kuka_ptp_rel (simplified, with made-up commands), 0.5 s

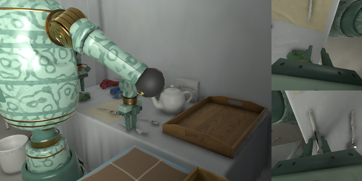R joints 35 55 -71 119 73 -92 1, 307 -240 14, -1 1 -100, 100 0 -1, 27. L joints 52 49 -75 131 93 -114 25, 313 181 113, 1 0 -100, -100 0 -1, 30. Torso joints 347. Base. Camera -334 -904 495, 68 66 -31, 68 -73 -5

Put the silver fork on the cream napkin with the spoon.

R: PTP_REL {A1 0.00, A2 -0.09, A3 -0.03, A4 -0.22, A5 0.03, A6 0.07, A7 -0.14}
R: GRIP(19.4)
